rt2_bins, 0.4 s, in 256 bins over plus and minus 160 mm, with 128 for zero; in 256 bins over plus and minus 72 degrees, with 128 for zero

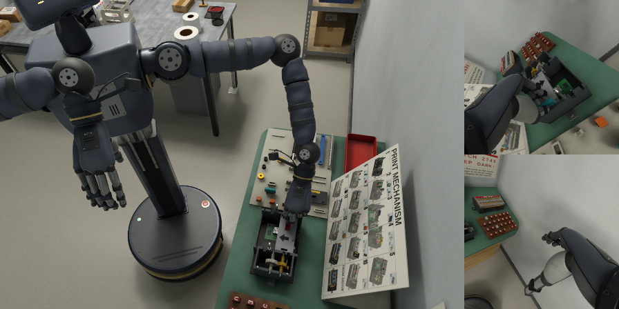R 435 74 476, 0 0 -100, 100 0 0, 96, tips 15 -12 123, 21 106 124, 4 106 125, -13 107 122, -28 104 102. L 421 488 78, 7 -3 -100, -84 53 -7, 3, tips 17 -37 124, 26 -56 126, 4 -55 125, -10 -43 56, -22 -42 51. Base. Camera 860 270 1020, -61 7 -79, 22 97 -8

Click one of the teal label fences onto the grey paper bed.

0 128 128 128 128 128 128 0 128 128 128 128 128 128 128 128 128 128 128 128 128 128 128 128 128 128 128 128 128 255 127 135 133 129 125 129 128 124 130 128 128 128 128 128 128 128 128 128
